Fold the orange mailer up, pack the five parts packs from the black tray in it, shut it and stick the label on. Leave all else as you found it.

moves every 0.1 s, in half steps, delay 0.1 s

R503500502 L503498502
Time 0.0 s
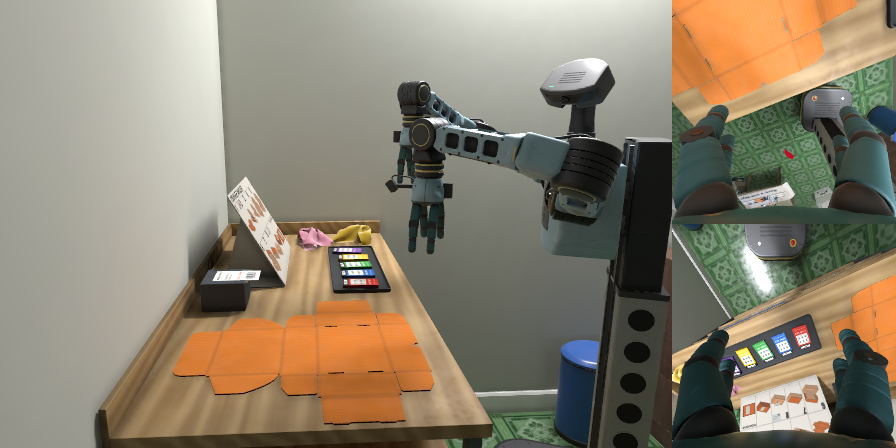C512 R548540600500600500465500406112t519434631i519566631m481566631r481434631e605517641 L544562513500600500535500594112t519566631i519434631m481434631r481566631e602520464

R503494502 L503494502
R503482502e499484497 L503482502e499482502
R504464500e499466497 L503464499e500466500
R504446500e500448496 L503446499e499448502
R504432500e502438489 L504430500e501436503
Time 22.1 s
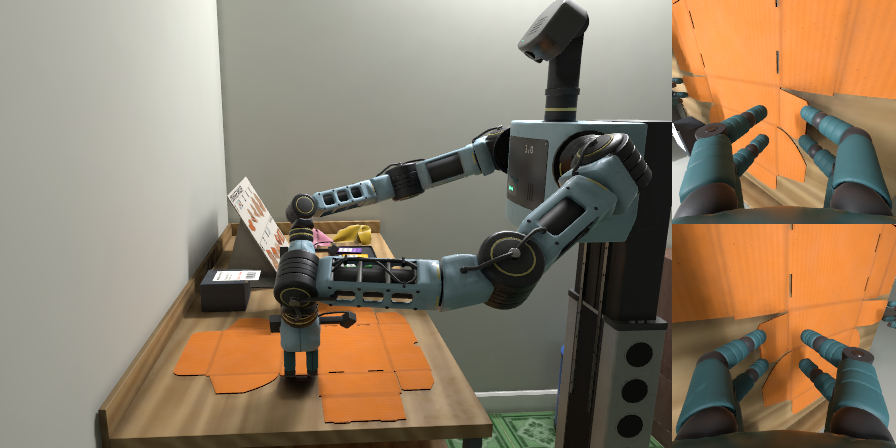C512 R475602535503585447504447415035t519474631i519525631m481525631r481474631e543543595 L480602459497585553505553416033t519524630i519475631m481475631r481525631e558552429

R506474460 L500476540t499497500
R505480458 L500480540r500497500
R505486458r500502500 L500484540t499500501r500499501
R506490460t500499501r500499501 L499488542t500502502r500501502
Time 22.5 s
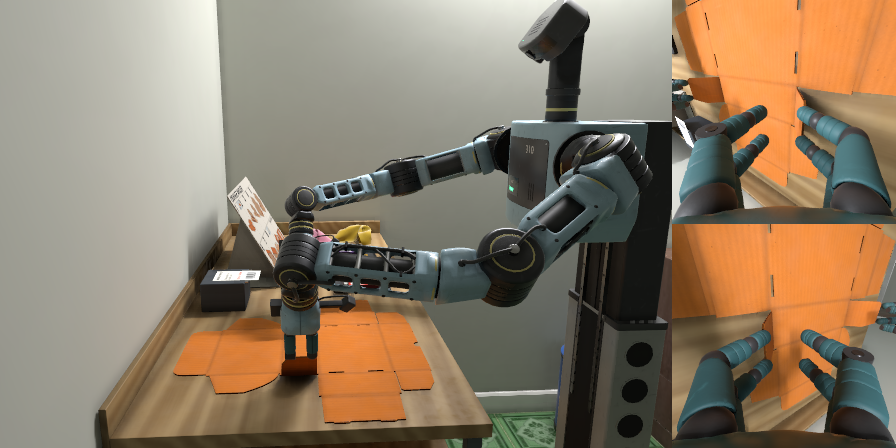C512 R476597530503585447504447416029t519480630i519525631m481525631r481480630e542540593 L480597464497584553505554416029t518520629i519475631m481475631r481520629e558552429

R506492462t500497501r500497501 L498492540t500504502r500503502
R504496470t500495502r500495502 L500496532t500506502r500505502
R503498484t500493502r500493502 L499500518t500507502r500506502
R502496508t500492502r500492502 L502496492t500508502r500507502
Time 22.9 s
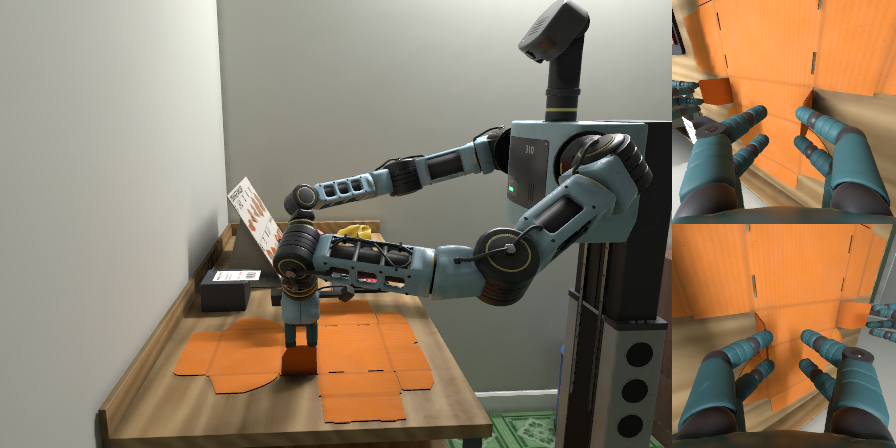C512 R476595525503584446504446416028t518481630i519525631m481525631r481481630e541539591 L479595470497584554505554416029t518520630i519475631m481475631r481520630e557552430

R500494534t500492502r500492502 L504494466t500508502r500508502
R498502560t501492501r500492501 L504502440t500508502
R499510574r500494501 L506510428t500506501r500506501
R500508562t500499500r500499500 L508508441t500500499r500500499
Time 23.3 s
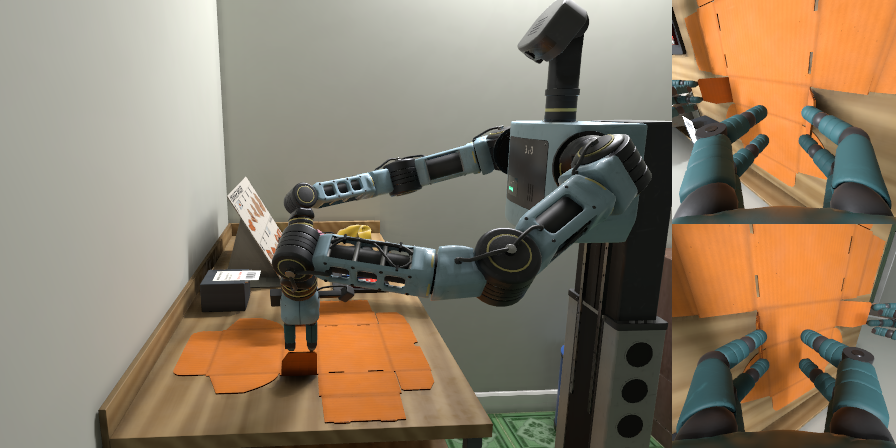C512 R476595528503584446504446416036t519473632i519525631m481525631r481474632e542539593 L479594467497584554505554416036t518527632i519475631m481475631r481526632e557552429

Rt500502499r500502499 L508504463t500497499r500498499
Rt499503499
hold
hold
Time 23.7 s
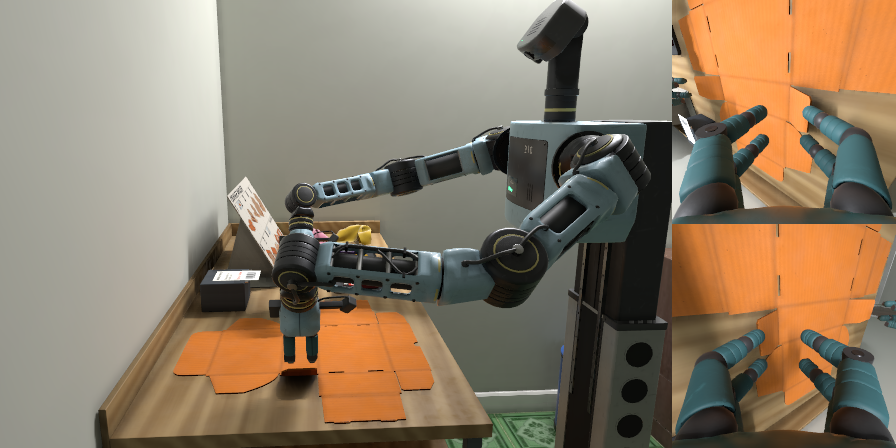C512 R475596535503584446504446416036t519473631i519525631m481525631r481473631e543540597 L480596459497584555504555416036t518526631i519475631m481475631r481526631e558551427

Rr500501500
R504504502 L504504502
R504532504 L504532500
R502560502 L502560500
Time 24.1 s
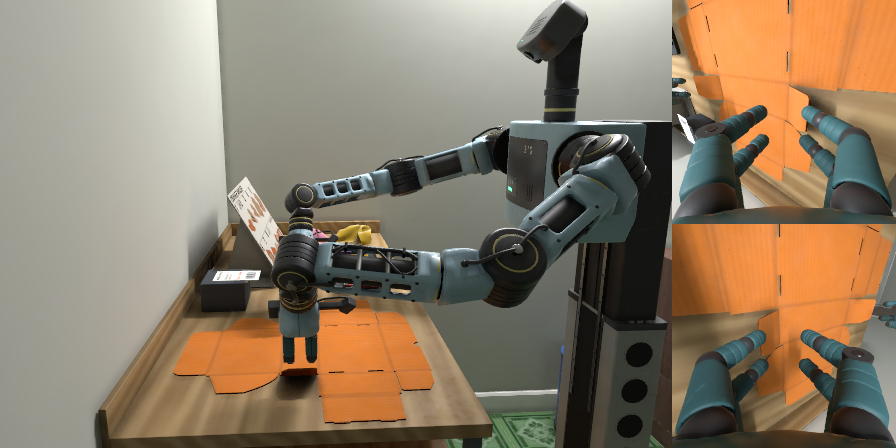C512 R475596536503584446504446416035t518474631i519525631m481525631r481474631e543540597 L480596459497584555505555416035t518526631i519475631m481475631r481526631e558551427

R503560482 L501560518
R504542460 L498542540
R506520441e491502452 L500520558
R508508433 L500508570
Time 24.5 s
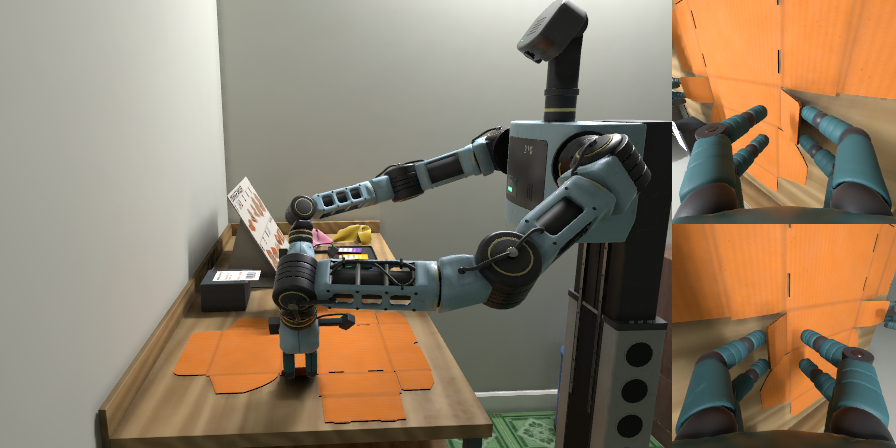C512 R475604534504584446504445416035t518474631i519525631m481525631r481474631e543544593 L479604461498584555505555417035t518526631i519475631m481475631r481526631e558553430

R510500429 L501498574
R507492425 L499494578
R509486423 L497486578
R508482427 L499482574
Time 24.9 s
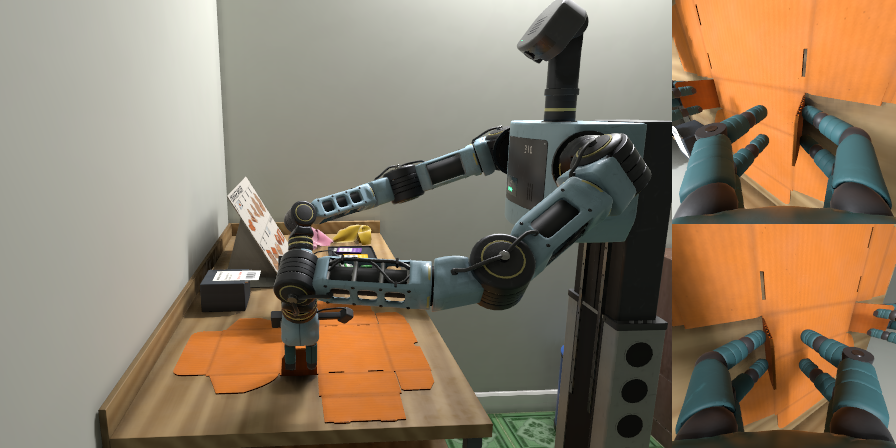C512 R476605523503584446504446416035t518474631i519525631m481525631r481474631e542543586 L479605471497584554505554416035t518526631i519475631m481475631r481526631e557555434

R507484447 L499484554r500499500
R504482474 L502482530t500499499
R503462516r500502500 L505462488t500498499
R503438550 L509438453
